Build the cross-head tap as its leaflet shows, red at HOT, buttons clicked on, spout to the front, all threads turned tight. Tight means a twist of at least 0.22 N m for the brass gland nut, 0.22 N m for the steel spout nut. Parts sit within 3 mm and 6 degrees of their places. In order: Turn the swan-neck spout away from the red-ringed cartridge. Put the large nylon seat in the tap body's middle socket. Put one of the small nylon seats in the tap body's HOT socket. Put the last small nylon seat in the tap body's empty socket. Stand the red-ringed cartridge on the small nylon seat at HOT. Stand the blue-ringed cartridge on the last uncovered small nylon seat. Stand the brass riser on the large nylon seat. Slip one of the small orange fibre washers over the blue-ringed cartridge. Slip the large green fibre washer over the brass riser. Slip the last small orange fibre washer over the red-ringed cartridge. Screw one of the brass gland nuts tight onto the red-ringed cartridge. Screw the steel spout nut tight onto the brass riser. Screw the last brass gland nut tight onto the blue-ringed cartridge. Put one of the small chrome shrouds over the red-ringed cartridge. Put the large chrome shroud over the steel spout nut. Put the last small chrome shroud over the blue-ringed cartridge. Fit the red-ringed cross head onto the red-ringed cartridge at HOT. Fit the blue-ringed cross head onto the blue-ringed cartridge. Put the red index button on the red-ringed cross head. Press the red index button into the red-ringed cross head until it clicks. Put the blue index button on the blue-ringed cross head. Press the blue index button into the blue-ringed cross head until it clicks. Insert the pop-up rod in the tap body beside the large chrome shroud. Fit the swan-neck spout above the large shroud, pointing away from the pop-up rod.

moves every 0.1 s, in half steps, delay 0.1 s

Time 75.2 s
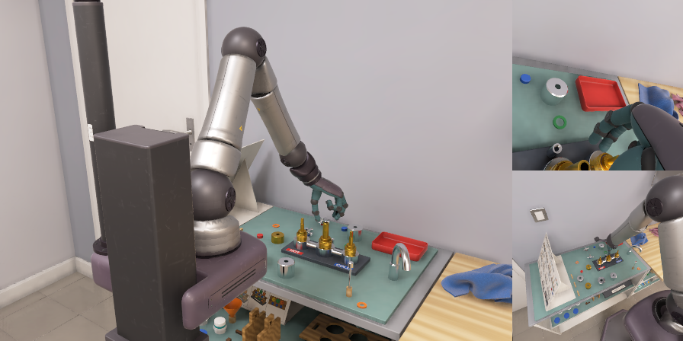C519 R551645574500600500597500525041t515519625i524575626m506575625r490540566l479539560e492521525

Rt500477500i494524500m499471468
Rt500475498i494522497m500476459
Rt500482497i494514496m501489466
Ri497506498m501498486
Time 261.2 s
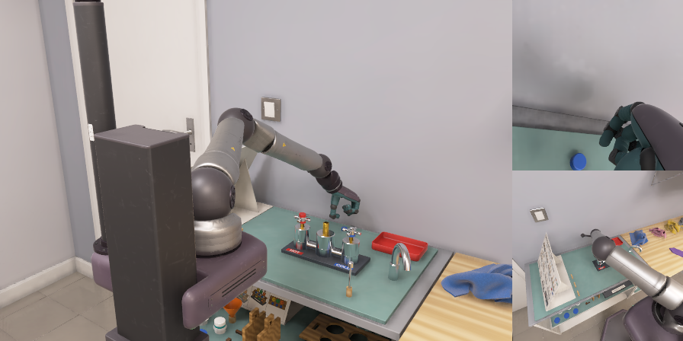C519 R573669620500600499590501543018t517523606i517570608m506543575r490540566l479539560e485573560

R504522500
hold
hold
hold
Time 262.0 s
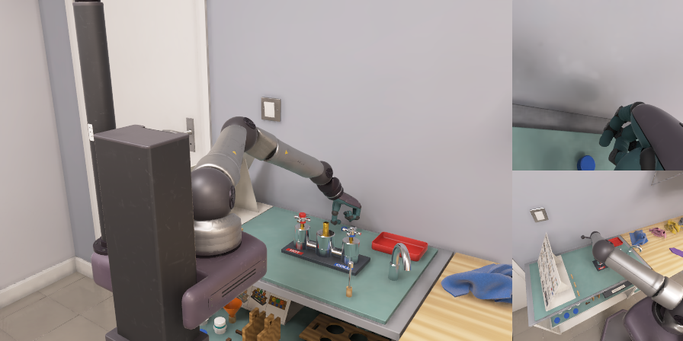C519 R574674621500600500591500542018t517523606i517570608m506543575r490540566l479539560e487579560

R501538497t501505500i501495500
R501526497
R501516497i500495500
Ri500495500
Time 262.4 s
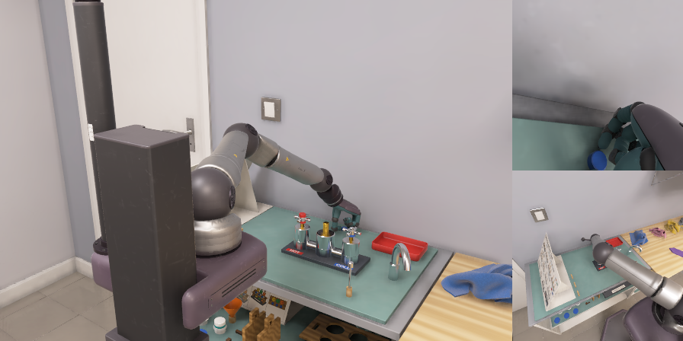C519 R574680621500600500591500542012t517527606i518566608m506543575r490540566l479539560e488583561

Rt500501500i500495500
Rt500502500i501495500
Rt500501500i500499500
Rt500501499i500498499m500500499
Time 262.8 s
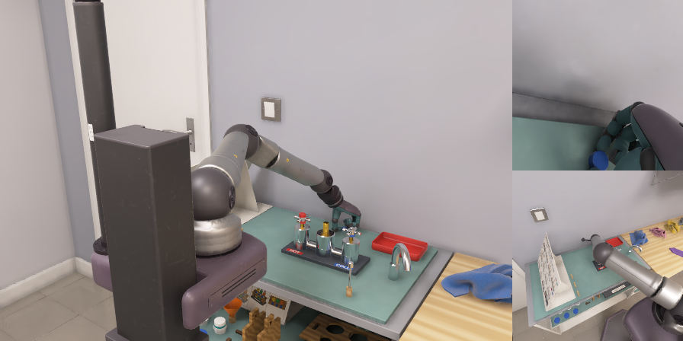C519 R574680621500600500591500542009t517529607i518562608m506543575r490540566l479539560e489584561

Rt500504498i500496498m500500497r500501498l501500498
Rt500505497i501494497r500500497
Rt500504498m500500497r500500497l501500497
R501496497t500505498i501493497m500500497r500500497
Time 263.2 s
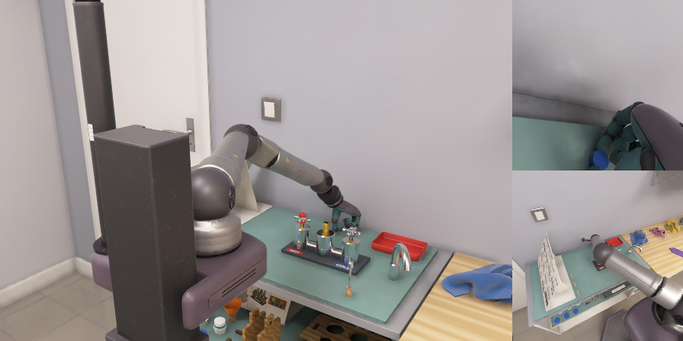C519 R574680621500600500591500542007t518530606i518562608m507543572r490540563l479539558e489584561

R501492497m500500497r500500497l501500497
R500478491m500500497r500500497
R498456483m500500497r500500497l500500498
R496438460m500500497r500501497l500500498
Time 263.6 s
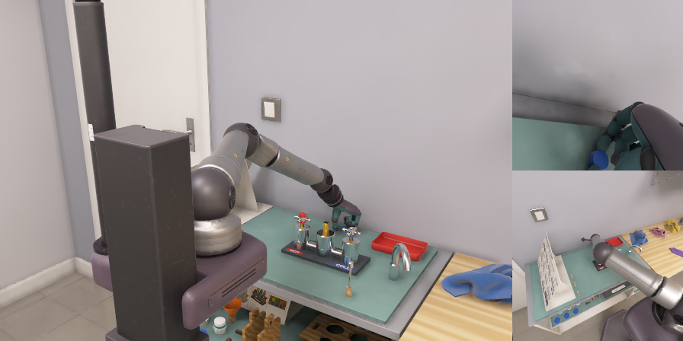C519 R574679620500600500591500542007t518531606i518562608m507543568r490540560l480539555e488583561

R494430423
R489428392m500500497l500501498
R485430374
R484430367m500501498r499501499l500501499
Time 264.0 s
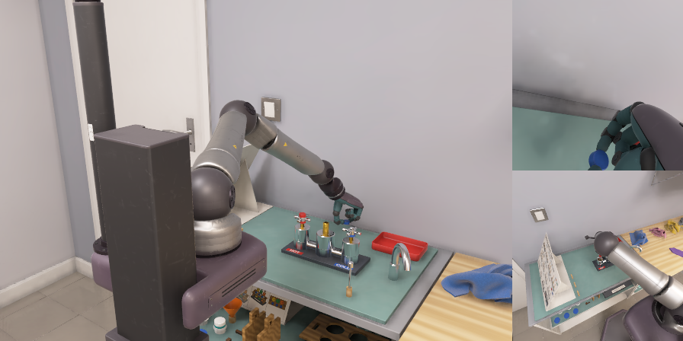C519 R573668608500600500591499542007t518531606i518562608m507543564r491541557l479540552e487567558

R484432367
R486432367
R486430367m500501500r500502499l500501499
R484430367
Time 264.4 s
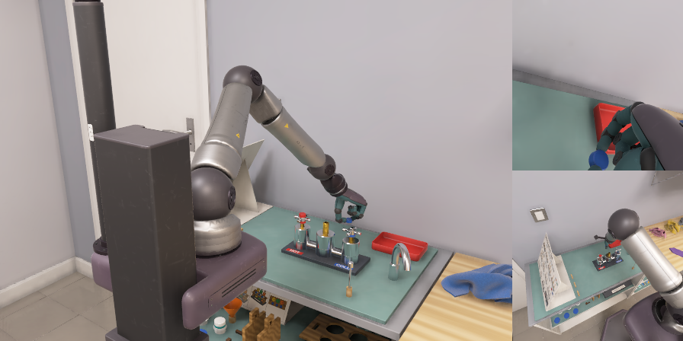C519 R571657587501600500591499542007t518531606i518562608m507544563r490541557l478540552e491544547

R485432369
R487450386
R491478413
R493500445
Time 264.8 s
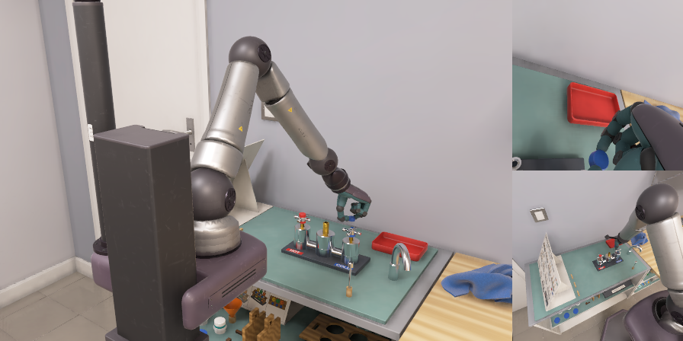C519 R568647567501600500591499542008t518531606i518562608m507545563r490543556l478541551e496526530

R498508472
hold
hold
hold
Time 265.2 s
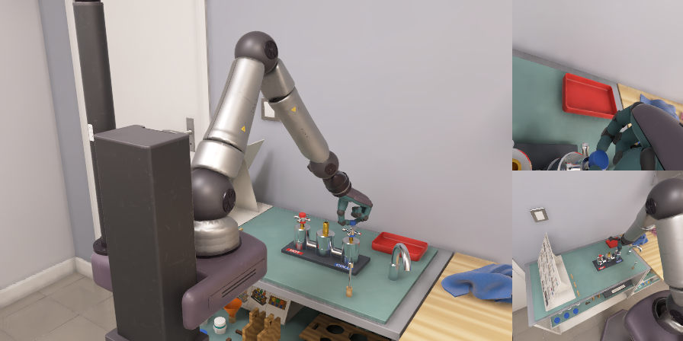C519 R568648562500600500591500542008t518531606i518562608m507545563r490543556l478541551e499523525

R497502495
R497506495
R497514495
R498520496t500503499i501494498
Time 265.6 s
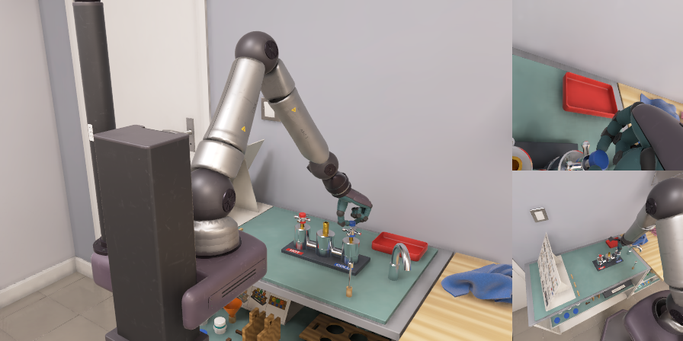C519 R568648561500600500591500542008t518531606i518562608m507545563r490543556l478541551e500523525

R498518496t500501499i500498499
R499512498t500499500i500501500
Rt500496500i500503500
Rt499494500i499505499
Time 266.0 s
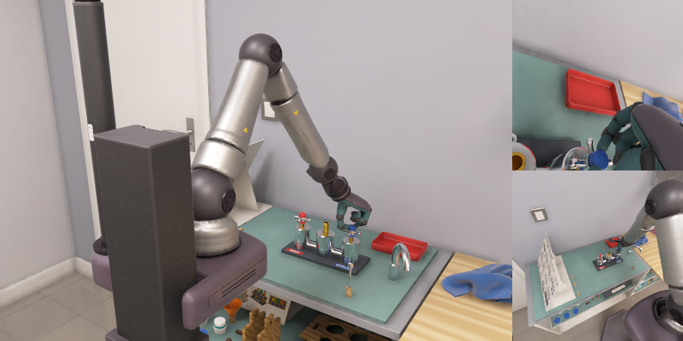C519 R567651561500600500591500542009t518530606i518563608m507545563r490543556l478541551e502524526

Rt499495500i499506499m500499505r500498504l500500503
Rt500498500i500503500m500500506r500499503l500499503
Ri500501500m500500506r500498506l501498506
Rm500500505r500500504l500499504
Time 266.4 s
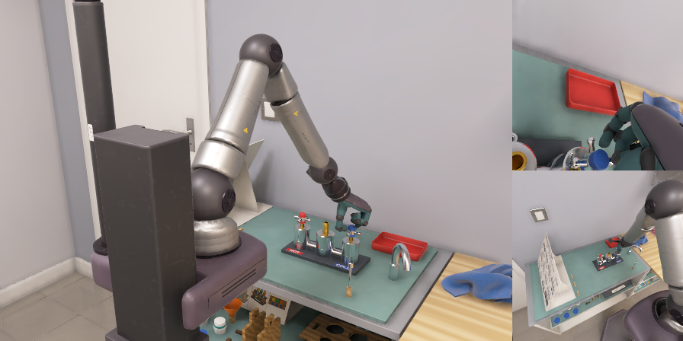C519 R567651561500600500591500542017t517525606i517569608m507545568r490542559l478540554e502525526

R501494497m500499505r500500504l500500503
R501482497r500500502l500500502
R501476497t500505500i500495500r500499503l501499503
R500476496
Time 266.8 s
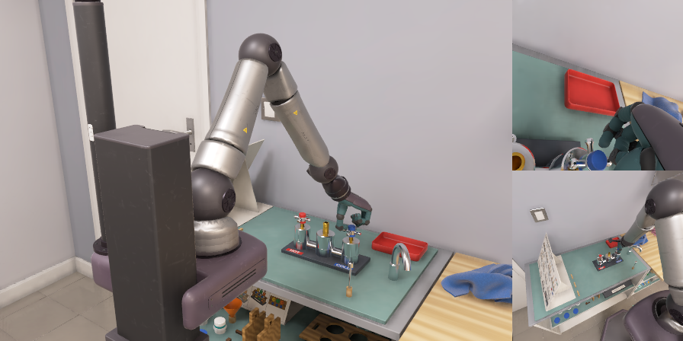C519 R567650561500600500591500542016t517525606i517568607m507544574r490541564l478539558e502524525

R500484496i501495500
Rt500502500i501495500
Ri500495500
Rt500502500i500495500
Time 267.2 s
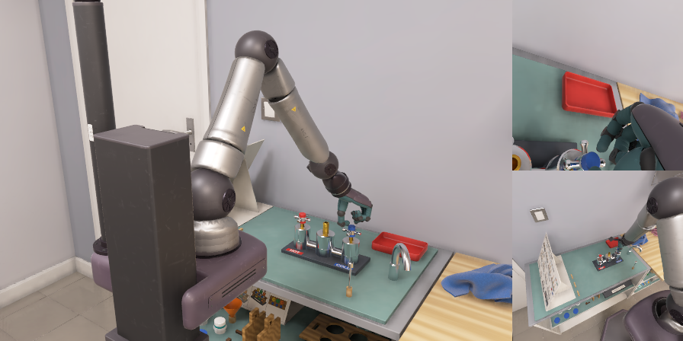C519 R567647561500600500591500542007t517530606i518561608m507544574r490540566l479539560e500523524

R501500497t500503500i500496500
R501506497t500504500
R499512498t500504500
R499520498t500504500
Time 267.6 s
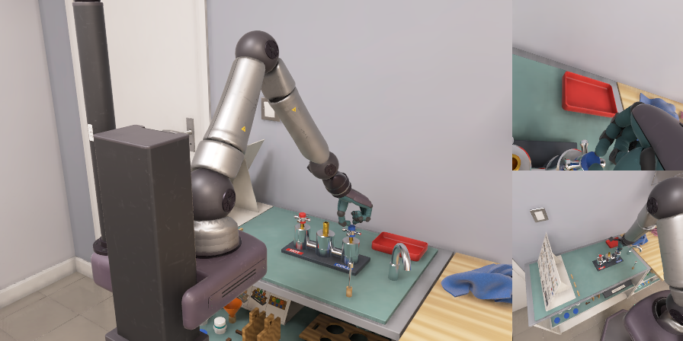C519 R568648561500600500591500542001t517534607i518557608m507544574r490540566l479539560e500523524

R498522496t500500499i500498499
R496522495t501504497i501494497m500500499r500500498l500501498
R496522495t501509495i502490495m500500497r500500497l501500497
Rt502512494i502488494r500500497l501500497
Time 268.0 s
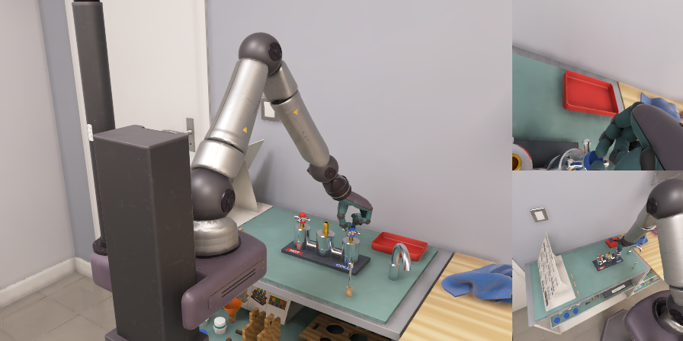C519 R568650561501600501591499542000t518537604i519554605m507544573r490540565l479539559e502524525

R493510495t501509496i501492497m500500497r500500497l501500497
R494500496t501506498i501494499m500500497r500500497
R495488498t500504499i499496500
R496480500t500497503i497504502m500500501r500500502l500500501
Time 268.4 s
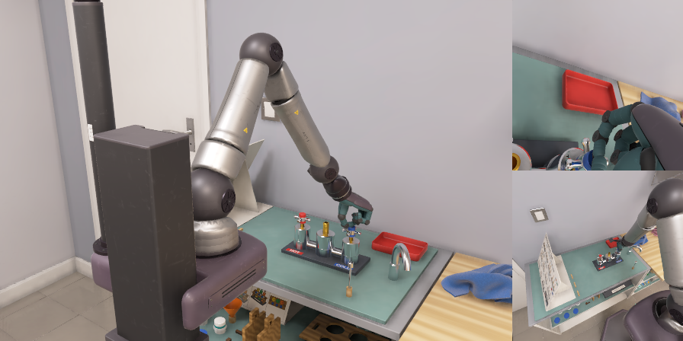C519 R568650561500600500591499541000t518541603i522551604m507544569r490540561l479539555e502524525

R499476498t499489503i496514503m500500505r500500504l500500503
Rt499486503i497517503m499500506r500500504l500500503
Rt499489501i498512502m500500503l500500503
Rt500494500m500500501r500500502
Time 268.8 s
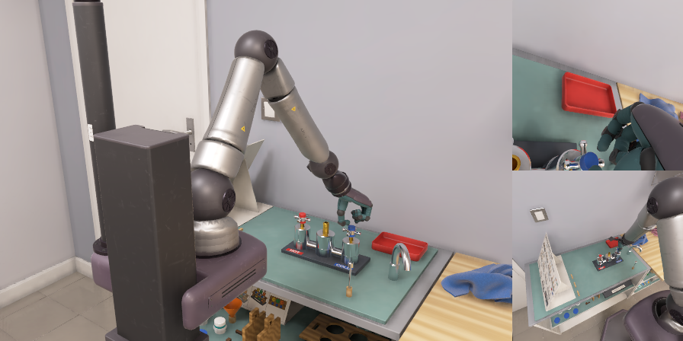C519 R568647561500600500591500542011t517529606i518566608m506544574r490540565l479539558e499522524

hold
hold
hold
R496488482500506500500
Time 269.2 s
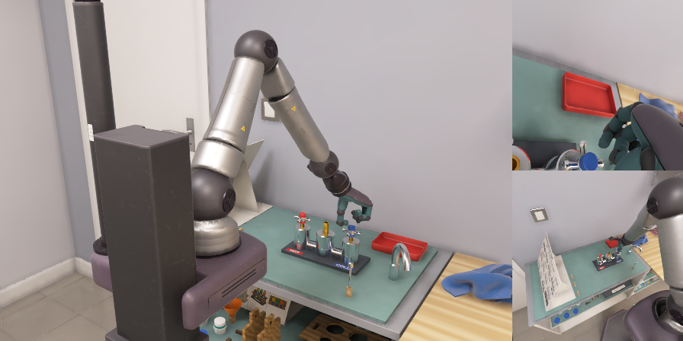C519 R568647561500600500591500542016t517525606i517568608m506544574r490540566l479539560e499522524

R492482461500514500500
R485490429500526500500
R478508400500538500500
R475522381500546500500
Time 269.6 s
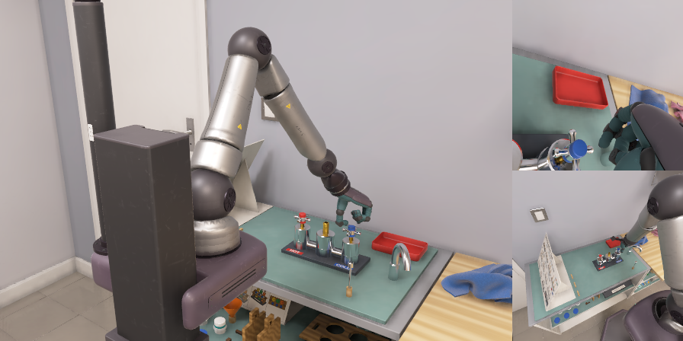C519 R566645554500600500594500534016t517525606i517568608m506544574r490540566l479539560e496521524

R473528371500548500500e492498502
R474528370500548500500
R474528375500546500500
R480524394498538501500
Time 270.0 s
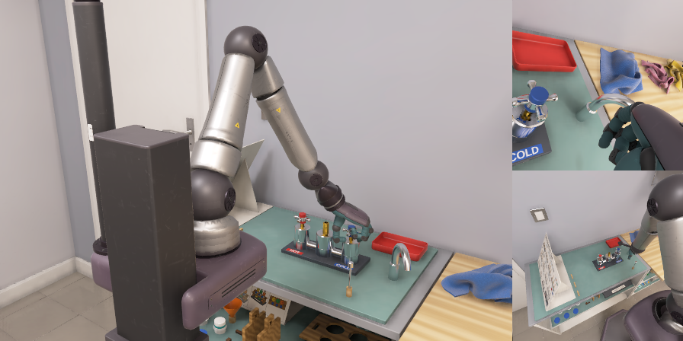C519 R562650534500600501600500507016t517525606i517568608m506544574r490540566l479539560e494520524

R483520419498530501500
R489512450
R494506474
hold
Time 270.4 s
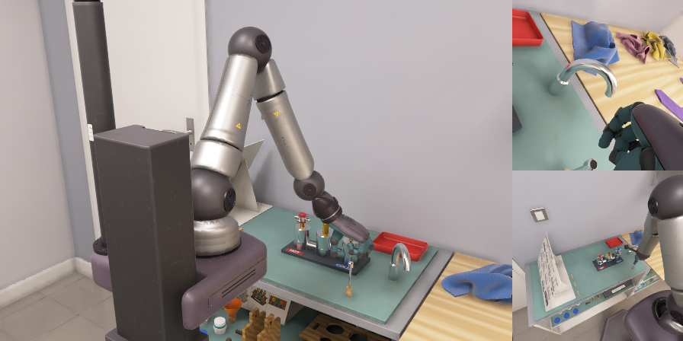C519 R559653521500600500600500491016t517525606i517568608m506544574r490540566l479539560e496521524

hold
hold
R502512499
R502524499
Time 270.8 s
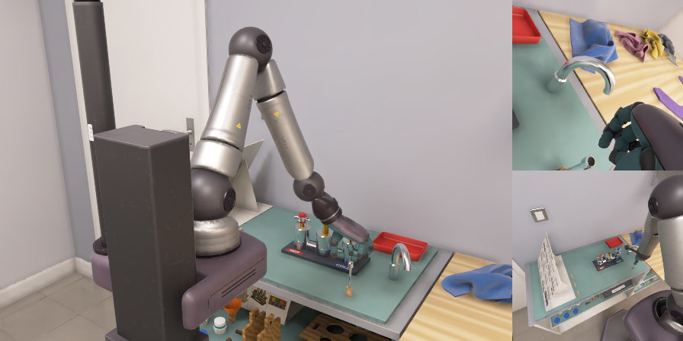C519 R559653521500600500600500491016t517525606i517568608m506544574r490540566l479539560e496521524

R502532499
R502530499t500505500i501495500
R499520498
R499512498i500495500
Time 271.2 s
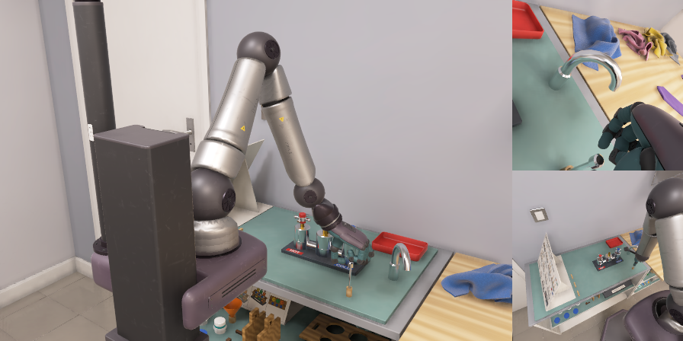C519 R560658521500600500600500491012t517528606i518566608m506544574r490540566l479539560e501523525

R499506498i500495500
Rt500501500i500495500
R501500497t500502500i501495500
Rt500503500i501495500
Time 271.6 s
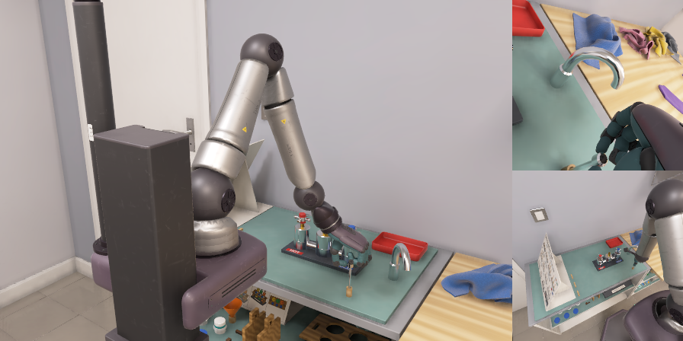C519 R559659521500600500600500491006t517531606i518560608m506544574r490540566l479539560e503524525

Rt500504500i501495500
Rt500501499i500498498
Rt500503498i500497497m500500497r500500497l500500498
Rt501503498
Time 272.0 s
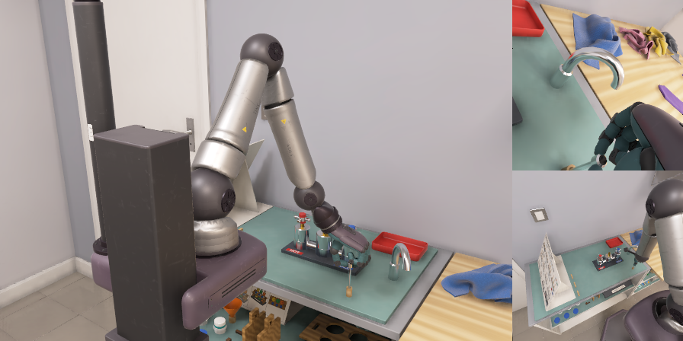C519 R560659521500600500600500491004t517532606i518557608m506544574r490540566l479539560e503524525

Rt501504499i501495498m500500497r500500497l501500497
R499496498m500500497r500500497
R499492498m500500497l501501497
R499478498m500500497r500500497
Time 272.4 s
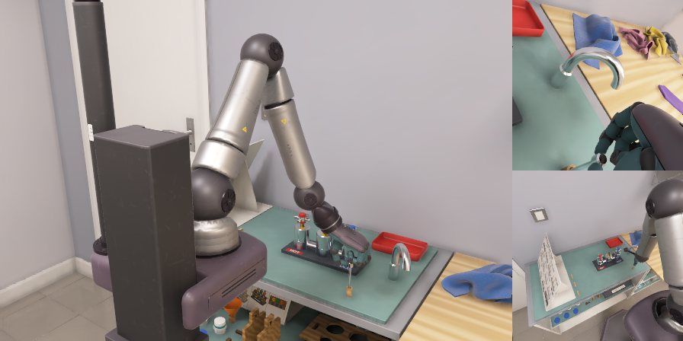C519 R560659521500600500600500491002t518533606i518558608m507544569r491540562l479539556e503524525

R501458497
R501436502t500503498m500500497r499501498l500500498
R498420510
R497412521
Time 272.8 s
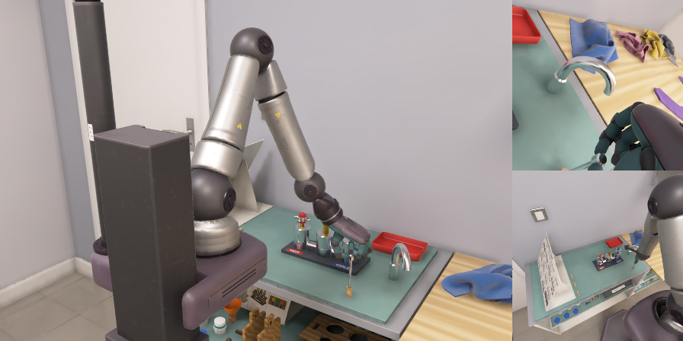C519 R560652521500600500600500491002t518533606i518558609m507544566r490541559l479540554e497521524

R497418548500496500500m500501499r500501499l500501499
R497426577500494500500
R495440605499492498500
R494450621501490497500
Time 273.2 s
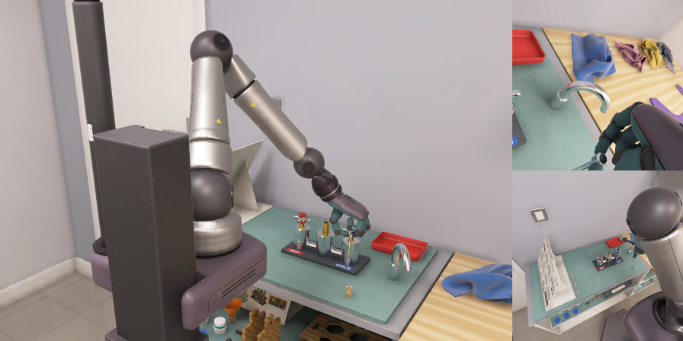C519 R559639529499600500600501493003t518534606i518558609m507545565r490541558l479541552e474522531

R493460628501490497500
R496464629500488500500e428574544
R496468629500488500500
R495470631500488500500
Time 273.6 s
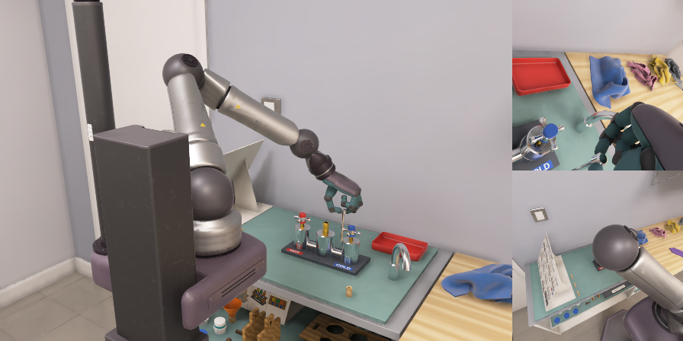C519 R558632551500600499600500499003t518534606i518558609m507545565r490542558l479541552e455536541

R494482630501490502500
R496500629501490502500
R496534611503492501500
R497568586502492499500e509568538
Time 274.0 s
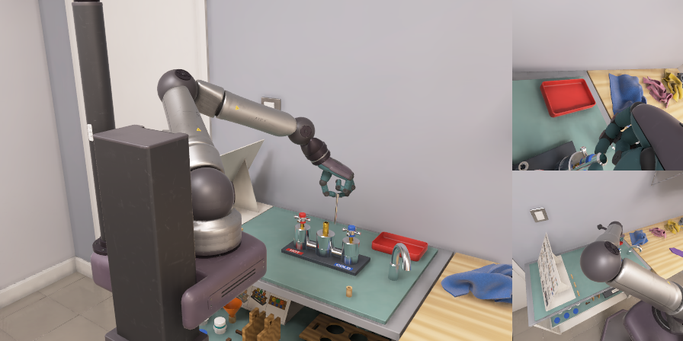C519 R558630572500600499600500505003t518534606i518558609m507545565r490542558l479541552e450546547

R497582553
R500578527
R500552509
R500528500
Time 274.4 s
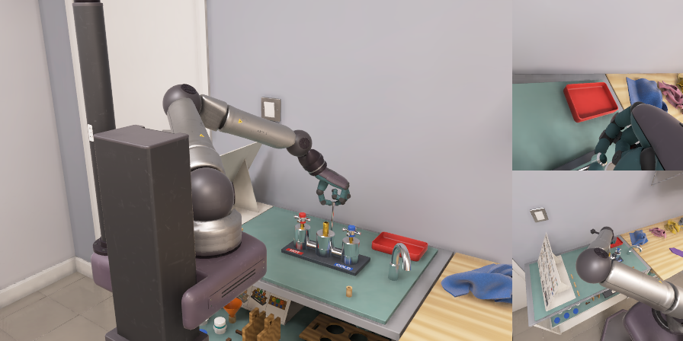C519 R557642582500600499600500507003t518534606i518558609m507545565r490542558l479541552e452556552

hold
hold
hold
R503500496
